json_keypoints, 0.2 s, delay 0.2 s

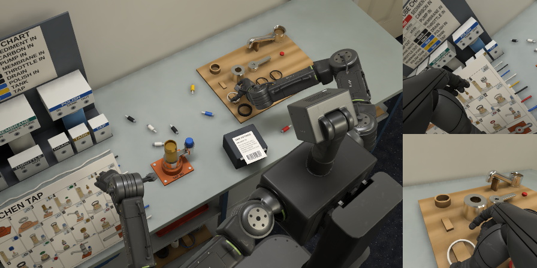R 577 -220 48, 49 30 -82, 53 -85 0, 39, tips 12 4 104, 13 75 105, 6 37 62, -8 34 56, -18 33 50. L 394 410 301, 0 0 -100, -100 0 0, 81, tips 13 10 103, 18 -89 104, 3 -90 105, -11 -90 102, -24 -88 86. Base. Camera -259 667 1597, 42 -36 -83, -65 -76 1
{"right": {"points": [518.3, -256.3, 146.5, 561.2, -194.9, 48.2, 592.5, -244.5, 48.5], "thumb": [12.5, 4.3, 104.4], "index": [12.9, 74.6, 105.1], "middle": [5.5, 36.6, 62.4], "ring": [-8.2, 34.1, 55.9], "little": [-17.9, 33.1, 50.5]}, "left": {"points": [394.4, 410.2, 421.2, 343.9, 410.0, 301.3, 444.5, 409.9, 301.1], "thumb": [12.6, 10.4, 103.3], "index": [17.7, -89.1, 104.2], "middle": [3.3, -89.5, 105.2], "ring": [-10.6, -90.1, 102.1], "little": [-23.6, -87.9, 85.7]}, "base": [0.0, 0.0, 0.000]}

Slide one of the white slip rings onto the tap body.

{"right": {"points": [519.3, -253.4, 125.4, 562.5, -192.5, 27.1, 593.4, -241.3, 27.4], "thumb": [12.5, 4.4, 104.4], "index": [12.9, 72.7, 105.1], "middle": [5.6, 36.5, 62.4], "ring": [-9.0, 34.1, 55.4], "little": [-17.8, 33.1, 50.6]}, "left": {"points": [394.4, 410.2, 421.1, 344.0, 410.1, 301.2, 444.6, 410.1, 301.1]}, "base": [0.0, 0.1, 0.000]}
